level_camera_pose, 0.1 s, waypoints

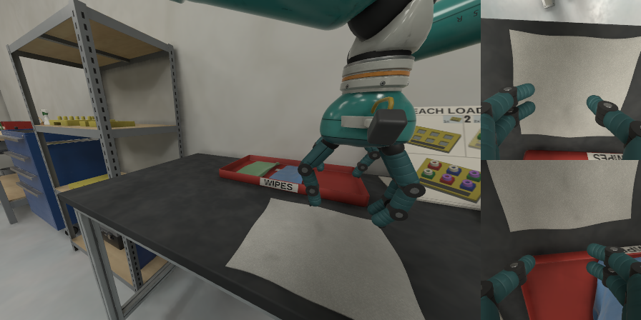R 238 118 370, -4 99 10, -88 -8 48, 59, tips 0 -39 146, 12 38 146, -12 38 146. L 149 119 205, 2 100 6, -89 -1 45, 59, tips 0 39 145, 12 -38 147, -12 -38 146. Base. Head 5 15. Camera 234, 0 26 97, 100 0 0
R559530343496599510412492548059t500500500i500500500m500500500 L537530301502600506411499545059t500500500i500500500m500500500 B500500500 E500500

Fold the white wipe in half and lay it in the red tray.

R556531341497600507412494547059 L534531299500600504411499545059 E498500
